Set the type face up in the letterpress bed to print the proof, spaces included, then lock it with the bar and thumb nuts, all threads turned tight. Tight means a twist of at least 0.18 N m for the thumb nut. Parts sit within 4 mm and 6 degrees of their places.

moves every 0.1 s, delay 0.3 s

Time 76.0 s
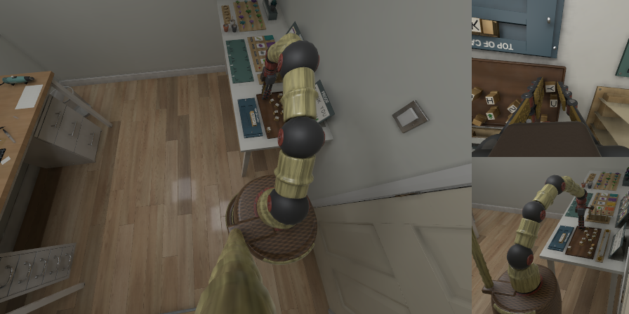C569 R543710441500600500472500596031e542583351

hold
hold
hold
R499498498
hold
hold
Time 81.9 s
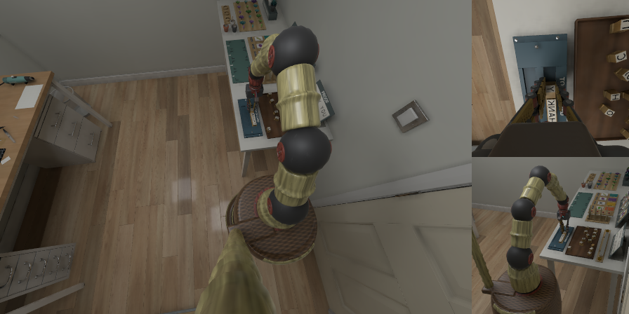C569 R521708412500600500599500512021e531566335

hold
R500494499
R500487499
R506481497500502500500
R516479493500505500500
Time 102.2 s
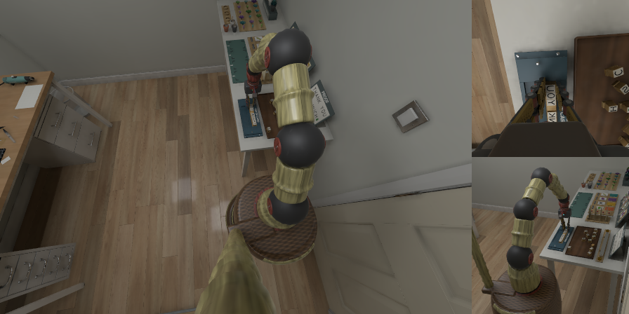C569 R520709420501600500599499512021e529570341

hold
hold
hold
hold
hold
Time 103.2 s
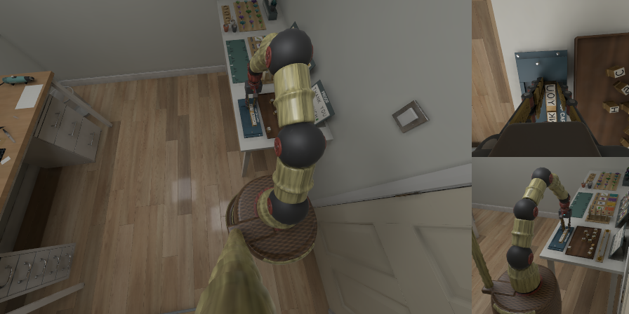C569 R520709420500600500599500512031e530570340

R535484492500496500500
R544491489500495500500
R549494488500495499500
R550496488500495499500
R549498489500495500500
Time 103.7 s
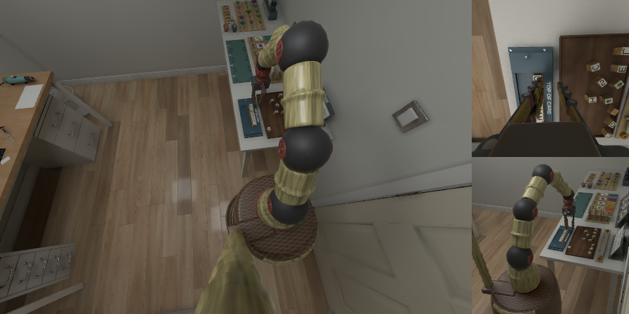C569 R532700417500600501599500516031e535564336

R548501488499494500500
R546502489499494499500
R542503490500495499500
R533503492500497499500
R523504493500498499500
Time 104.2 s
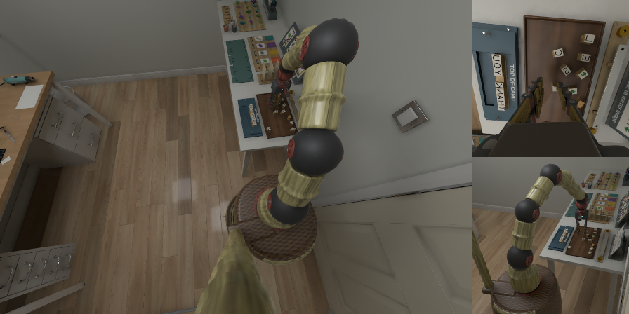C569 R558700412499600500596501527031e548561333

R514506495500498499500
R509508496
R504504498
hold
R499498499
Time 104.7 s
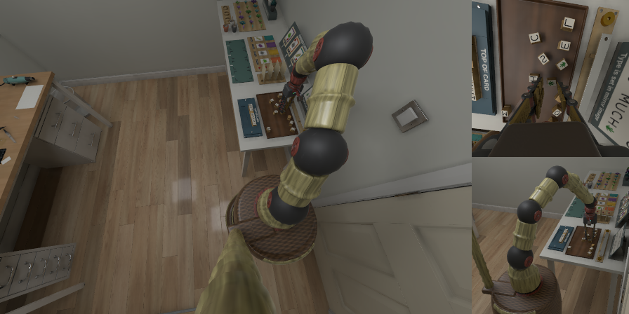C569 R572704409500600500595500532031e556562332

hold
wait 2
R499498499
R498498499
Re499499505
hold
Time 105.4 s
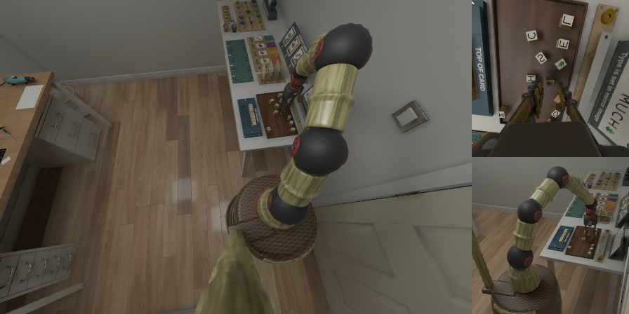C569 R573705408500600500595500532031e556563333

R499498499
hold
R499501499
R499507499
R499512500500501500500
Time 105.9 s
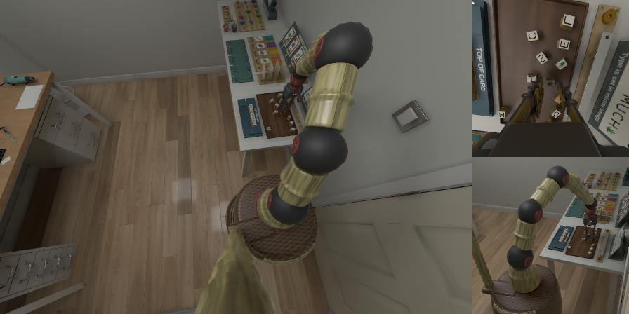C569 R572705408500600500595500532031e556563333

R499513500
R499510499
hold
hold
hold
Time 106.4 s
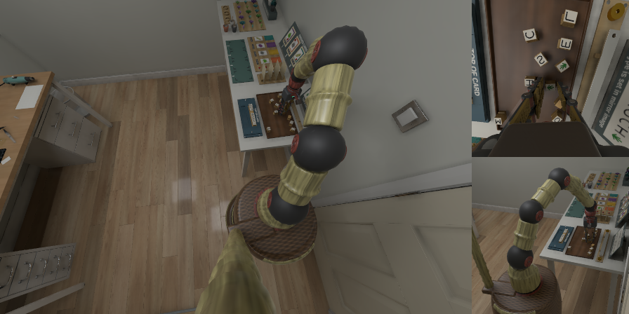C569 R572710409500600500595500531031e557566335

hold
R500499499501500500485
hold
hold
hold
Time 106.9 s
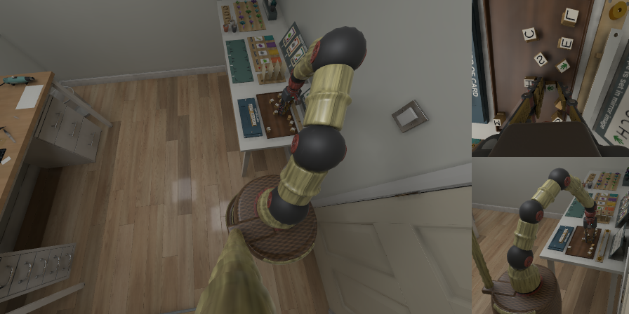C569 R572711409500600500595500531031e557567336

hold
hold
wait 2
R499493499500500500490
R499484499
R497474498500500499500
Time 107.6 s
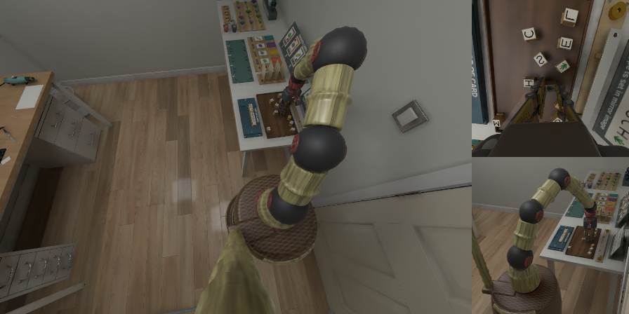C569 R572711409500600501595500531022e557566336

R494469496
R484472492500502498500
R469481487500503497500
R456489482500504496500
R450493480500504495500
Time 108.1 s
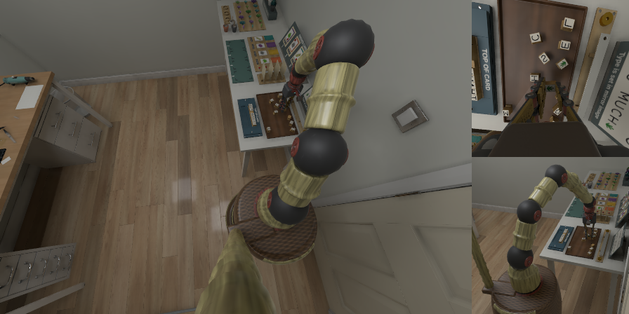C569 R570700408501600501595499531021e555561331

R449495478501504495500
R450497478501504496500
R450498479501505496500
R450500479500505496500
R450501479501504496500
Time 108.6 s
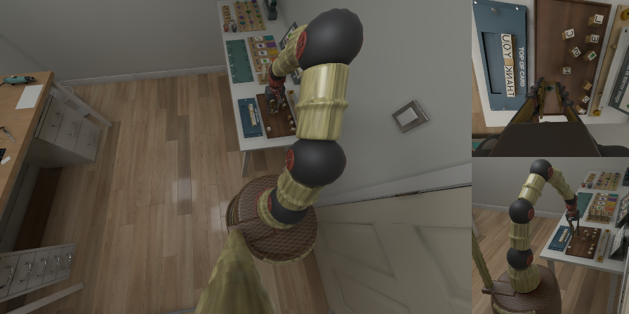C569 R546696398511599502597489523021e541553323

R451502479501504496500
R458503481501504497500
R468503487501503498500
R479505491500502499500
R487507494500502500500
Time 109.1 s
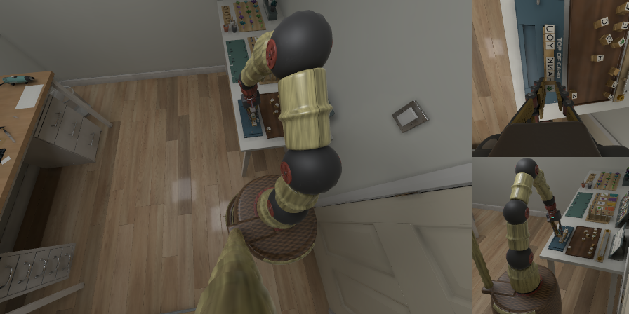C569 R520697387520598503597480515021e526551317

R493506496500501500500
R498502498
R500499499
hold
hold
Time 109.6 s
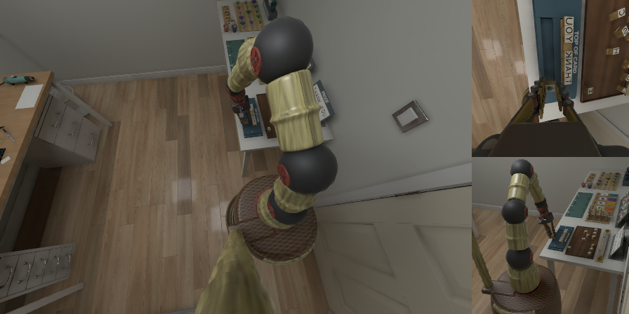C569 R511700383523597503597477512021e519553317

hold
hold
R503499499
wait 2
R501498500
hold
R501499500
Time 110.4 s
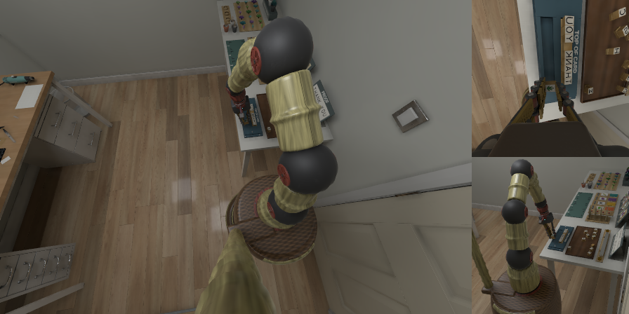C569 R511701383523597503597477512021e519553317

R501503499
R502508499
R502509499
R503508500
R503506499
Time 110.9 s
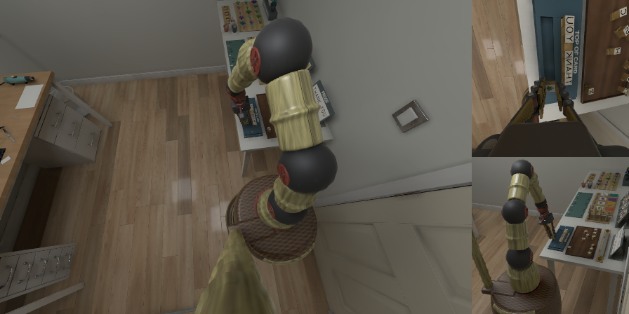C569 R511702383523597503597477512021e518553318

R503504499
R503503499
R502503498500500501500
R501502498500500504500
R502501498499500508500
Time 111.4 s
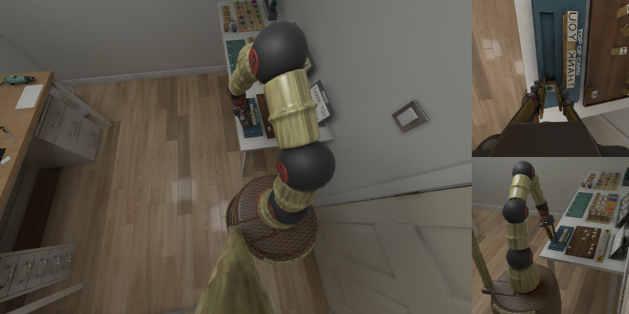C569 R512706384523597503597477512021e518556320

R503503497499500510500
R503504497499500511500
R503506496498500510500
R502507496498500508500
R501504498500500504500
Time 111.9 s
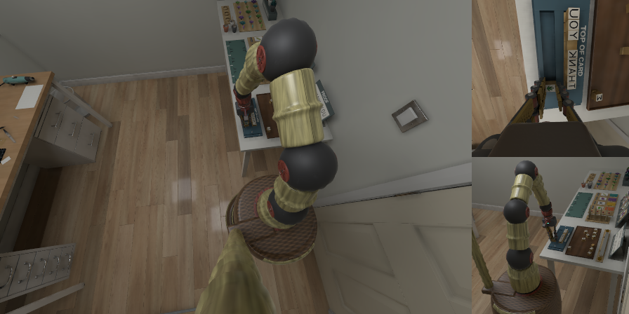C569 R512707384510599502599489512021e521555321

hold
hold
R500499499500500501510
hold
hold
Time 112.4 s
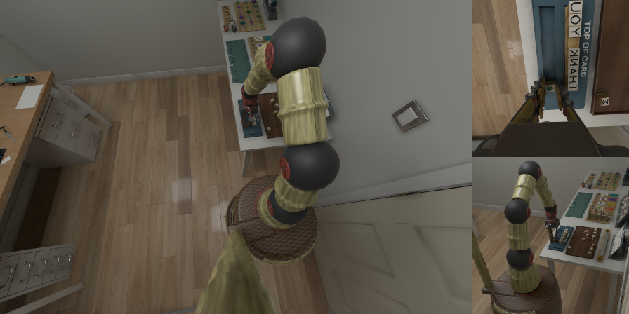C569 R513709383501600500599499512021e526555322

hold
hold
hold
R500497499
R501490499
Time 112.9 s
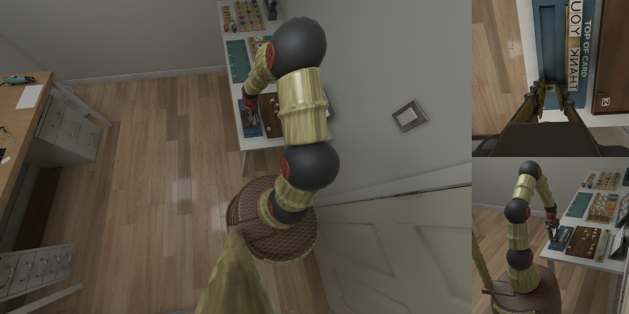C569 R513710383500600500599500512027e526555322

R502482500500501500500
R509478506500504500500
R518479512500507500500
R529486520500512500500
R537492527500516500500
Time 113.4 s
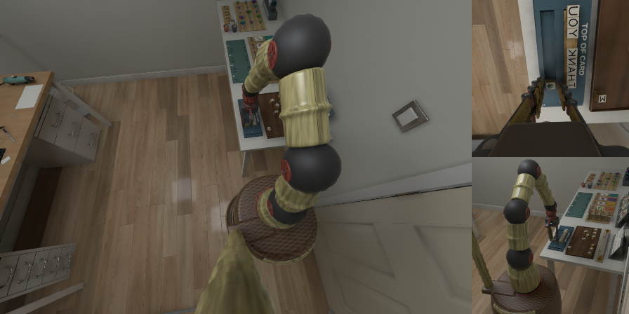C569 R514705383500600500599500511031e527553320

R541495530500517500500
R541495530500518500500
R541496529500518499500
R541498529500518499500
R540500529501518499500
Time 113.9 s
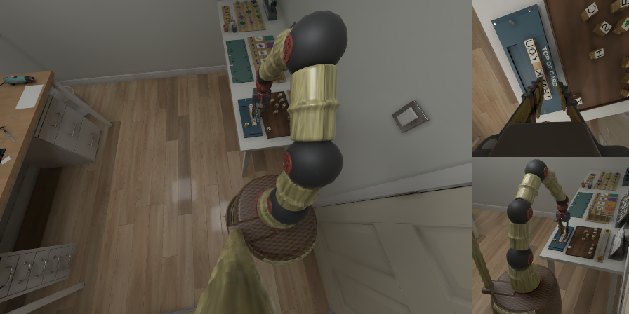C569 R531700396500600500599500485031e535553323

R540501530501517499500
R537502527501516500500
R533503524501515500500
R525503519501511499500
R518503513500508499500
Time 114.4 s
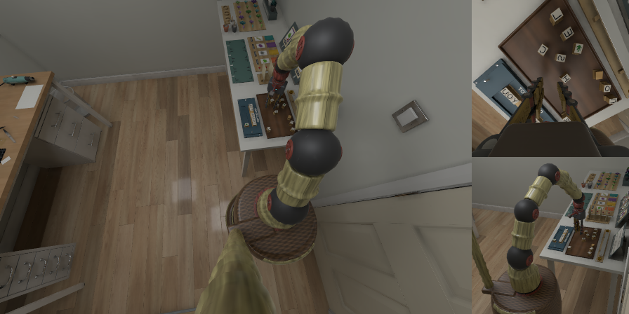C569 R553700413500600499588500453031e545561332

R511505508501505499500
R507506505501503499500
R503505501
R501500500501501500500
hold
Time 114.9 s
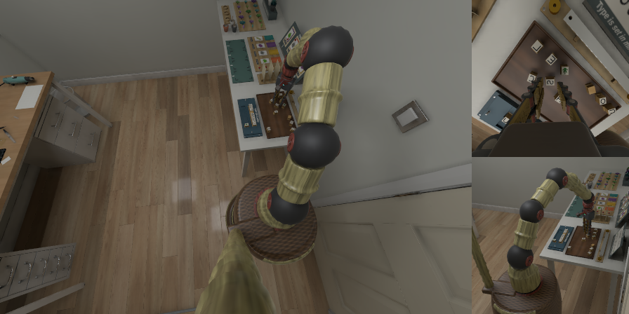C569 R564703421500600500579500439031e552568339

hold
hold
hold
R498498499
R497498499
hold
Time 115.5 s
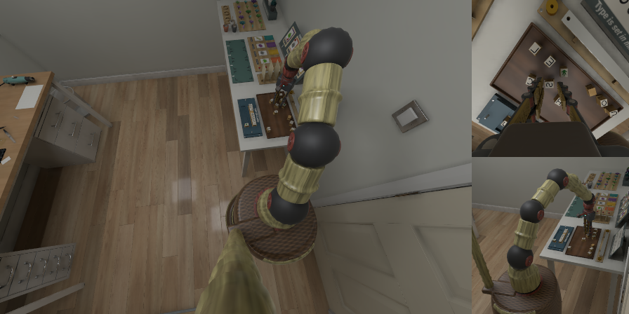C569 R564704422500600500578500437031e552569340

hold
hold
R499502499
R498506499
R498509499
R499509499
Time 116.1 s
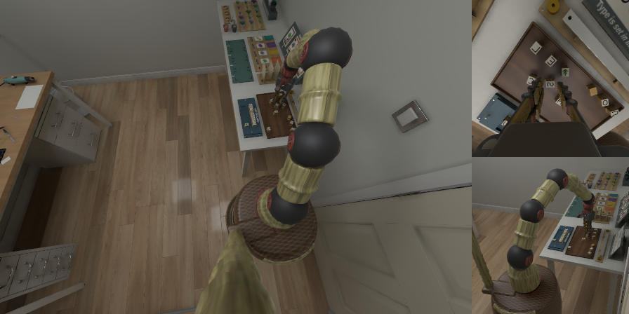C569 R564704422500600500578500438031e552569340

R499509498
R499507498
hold
hold
hold
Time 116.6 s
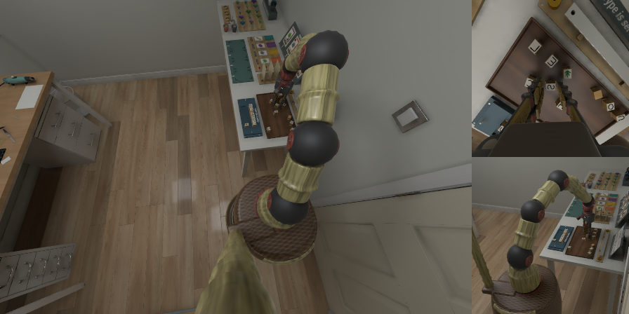C569 R563710422500600500578500438031e552572342

hold
R500499499500500500485
hold
hold
hold
hold
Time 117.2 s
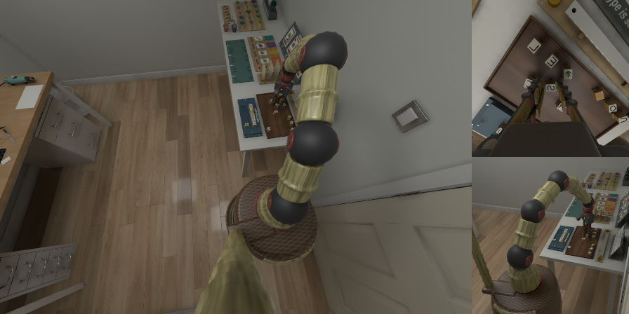C569 R563711422500600500578500438031e552573342

hold
R499496499
R499489499
R499480499500500500490
R497472497500499499500
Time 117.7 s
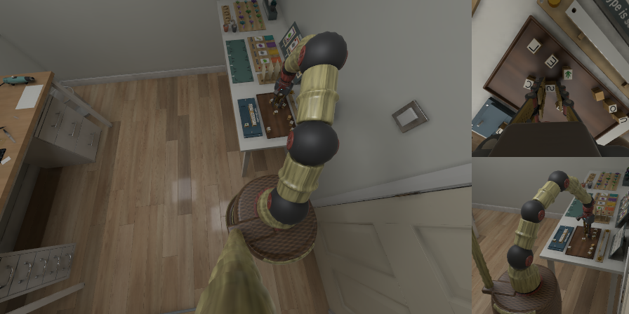C569 R563711422500600500578500438022e552573342

R492469494500497499500
R479475486500492498500
R467485479500486496500
R459492474499483494500
R455494471499482494500
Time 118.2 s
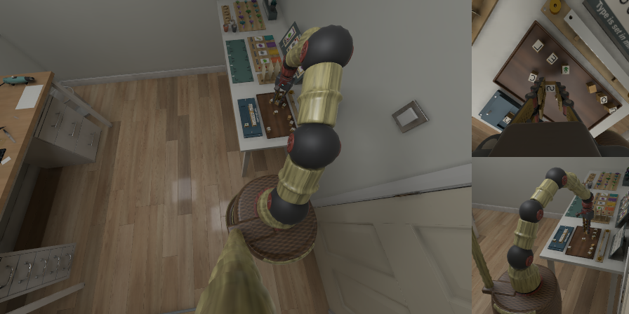C569 R562701421501600500579500439021e550566337

R454496471499481495500
R455497471498481495500
R456499471497481495500
R456500471497482495500
R457502472497483495500
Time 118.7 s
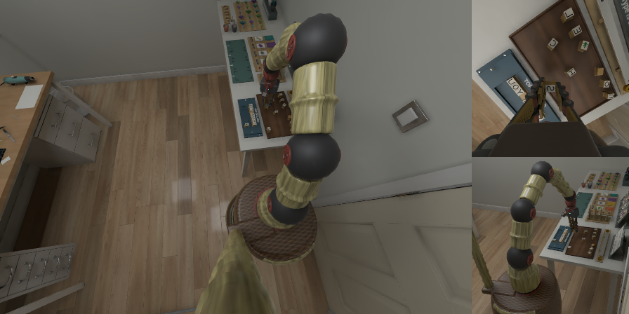C569 R541696408510599502594491467021e537556328

R460503475498484496500
R469504480498487497500
R479504485498491498500
R487506489498494499500
R491507493499496500500
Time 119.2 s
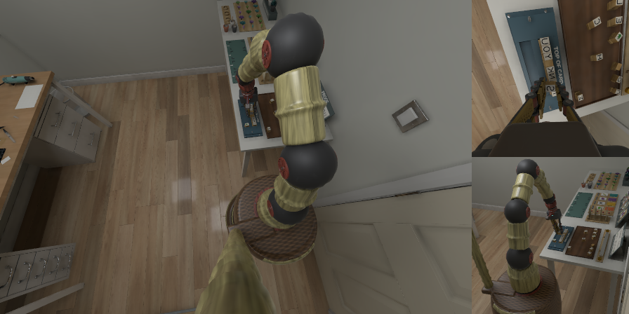C569 R518697393520598503598480500021e523553321

R496504496
Re496501507
hold
R501499500
hold
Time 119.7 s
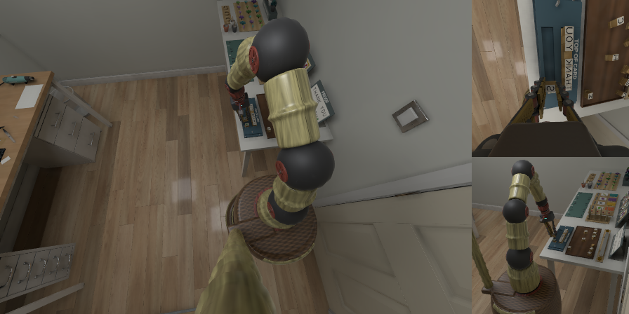C569 R510701388523597503597477512021e518554320

hold
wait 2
R502498499
R503498499
hold
hold
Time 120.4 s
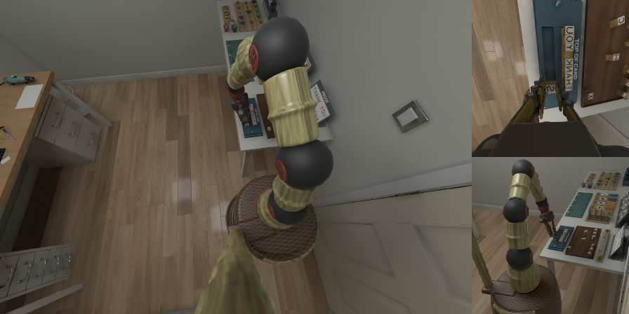C569 R510701388522597503597477511021e518554320

hold
R502503499
R503508499
R504510500500499500500
R503508500
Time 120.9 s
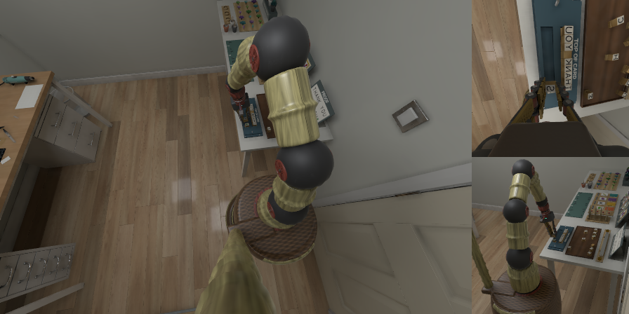C569 R510701388522597503597477511021e518554320

R503505499500500500500
R503503499
R502503499
R501503499500500501500
R501502498500500504500
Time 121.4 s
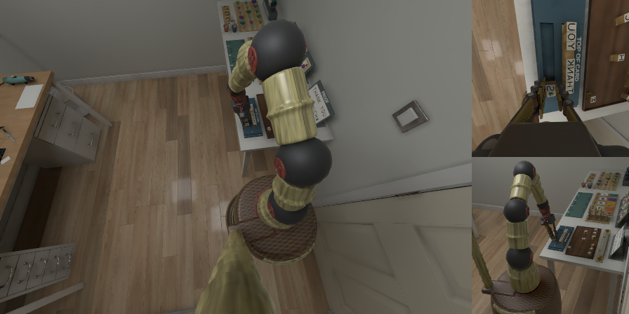C569 R511706388523597503597477512021e518556323

R502501498499500508500
R503501498499500511500
R504502498499500511500
R504503498499500510500
R503503498499500508500
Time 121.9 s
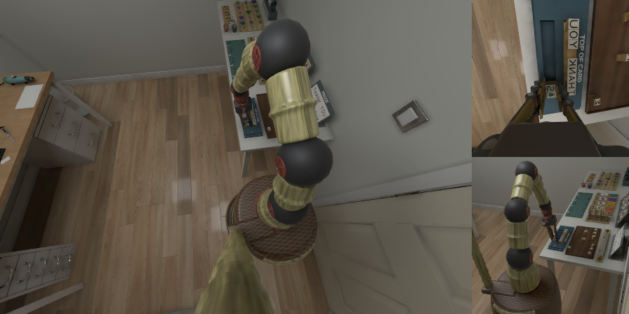C569 R512708388514599502598486512021e520557324

hold
hold
R501500498
hold
R501500498499500500510
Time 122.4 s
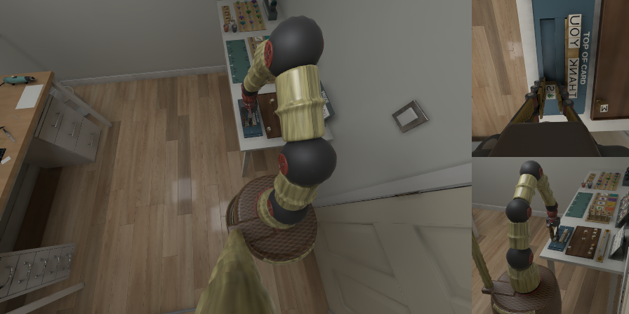C569 R513709387500600501599500512021e526556325

hold
R501500498500500500500
hold
hold
hold
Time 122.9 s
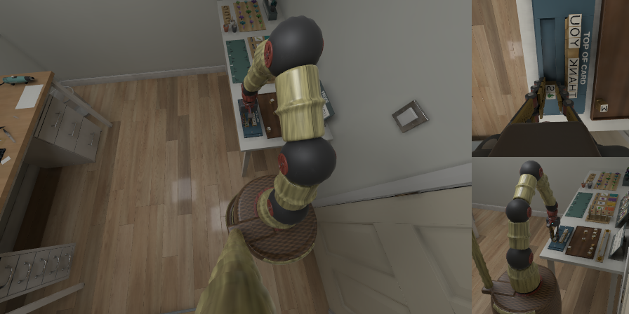C569 R513709387500600500599500512021e526556325

R501497500
R501490499
R503481499500499500500
R513477499500495500500
R526479499500490500500
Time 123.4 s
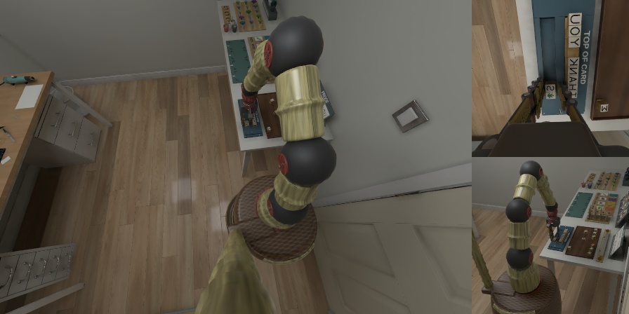C569 R513709387500600500599500512031e526556325

R539485500500485500500
R549492501500481500500
R554495500500479500500
R555496500500478499500
R555497499500477499500
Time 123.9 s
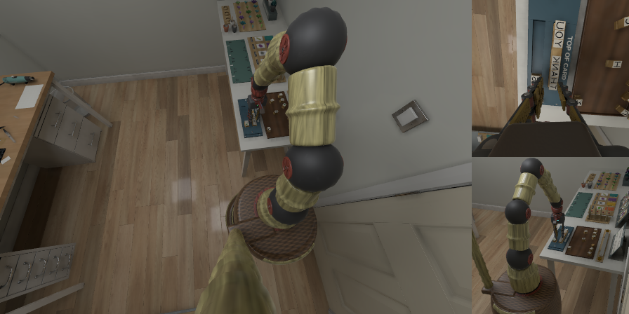C569 R526700387500600500595500530031e532550320

R554498499500477499500
R554500499500478498500
R553502500500478498500
R551503500500479499500
R547503500500481499500
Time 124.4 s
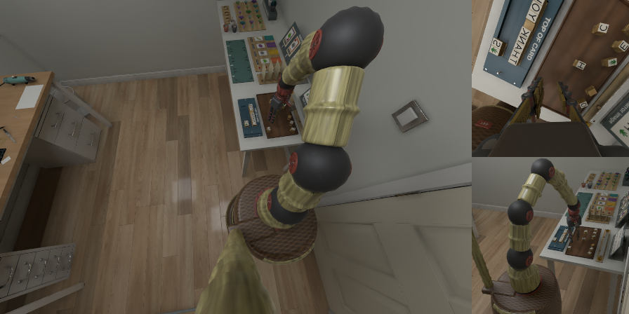C569 R555699388499600500575501567031e546550319

R537503499500485498500
R526503499500489498500
R516506499500492499500
R510508499500495499500
R505505500
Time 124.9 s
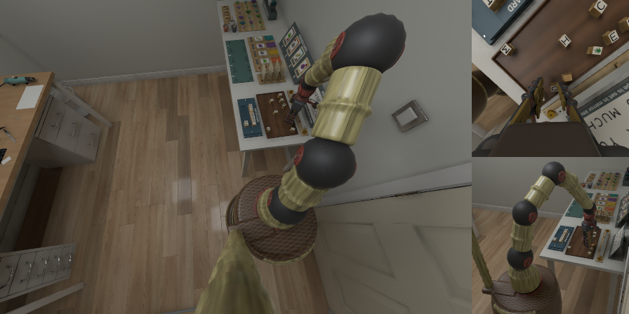C569 R578701388499600500548500588031e558553320

R501501499
R499498499501500500500
hold
hold
hold
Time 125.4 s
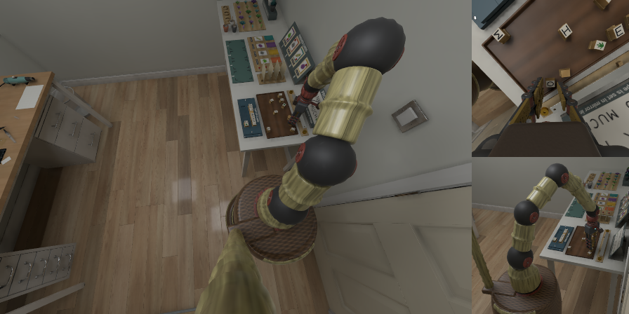C569 R583705388500600500542500591031e561556322

hold
hold
R498498499
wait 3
R499503499
R499507499
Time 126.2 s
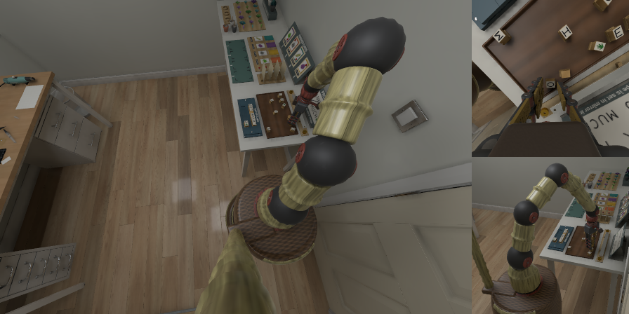C569 R582704388500600500542500591031e561555322

R499509498
R500508499
R500508499
R499507499
hold
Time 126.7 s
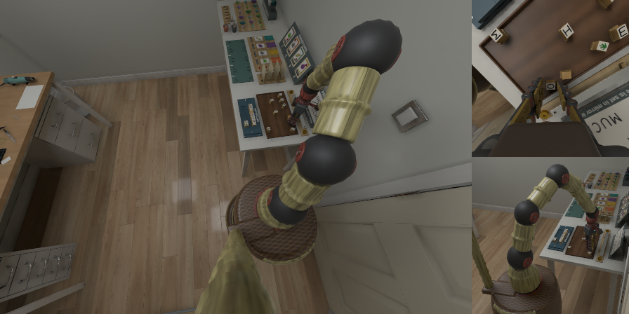C569 R582707388500600500542500591031e562557324

hold
R500498498
hold
hold
hold
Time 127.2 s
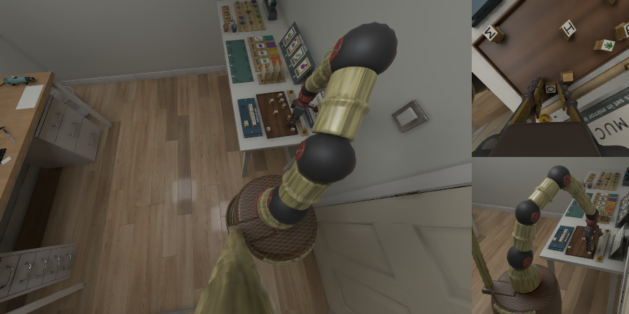C569 R582711388500600500542500591031e562559325

R499499499500500500485
hold
R499498499
hold
hold
hold
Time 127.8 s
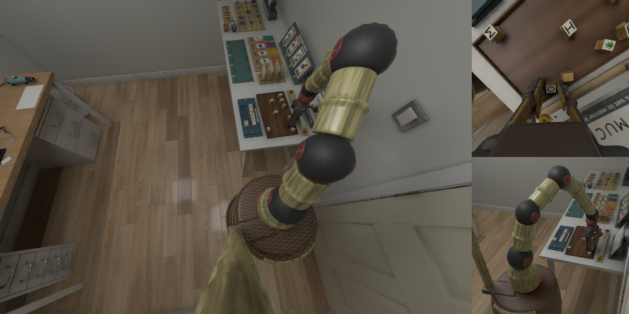C569 R582711388500600500542500591031e562559325

hold
hold
R500494499
R500485499500500500490
R498476499500501499500
R494470499500502499500
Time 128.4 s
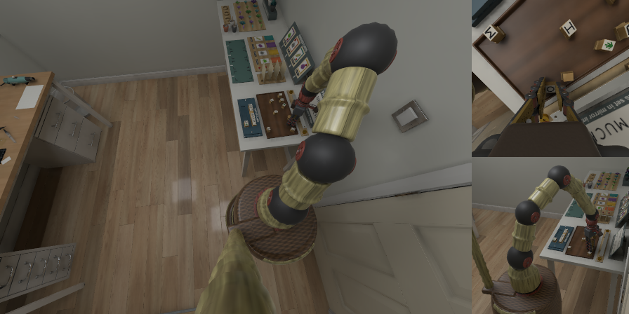C569 R582711388500600500542500591022e562559325

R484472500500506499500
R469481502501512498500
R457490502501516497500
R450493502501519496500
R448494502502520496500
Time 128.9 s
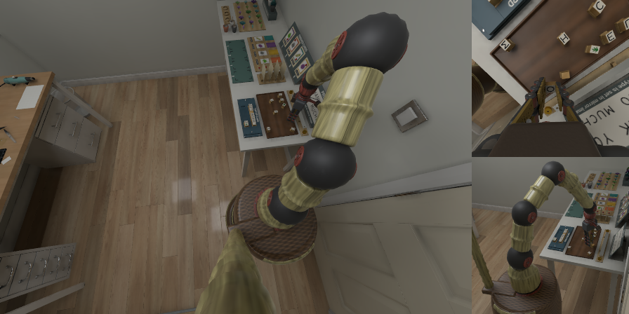C569 R577699389501600501549499587021e558552320

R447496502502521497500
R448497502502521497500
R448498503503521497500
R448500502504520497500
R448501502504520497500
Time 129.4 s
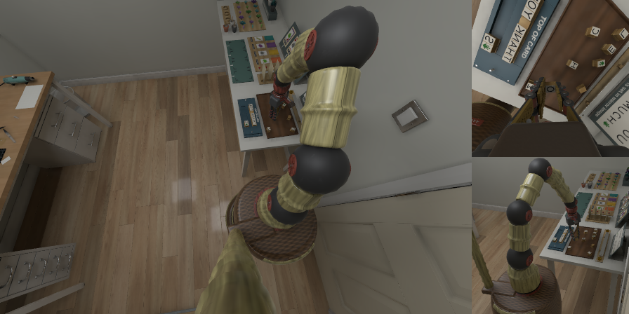C569 R551696390510599501576491564022e543549318

R449501502504520497500
R452502502504519498500
R461503502504516498500
R471503501503512499500
R481505501502508500500
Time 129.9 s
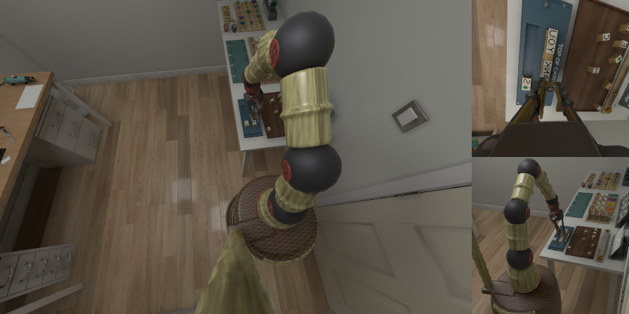C569 R523697391519598503593481531021e527552319

R488507500501506500500
R493506500
hold
hold
hold
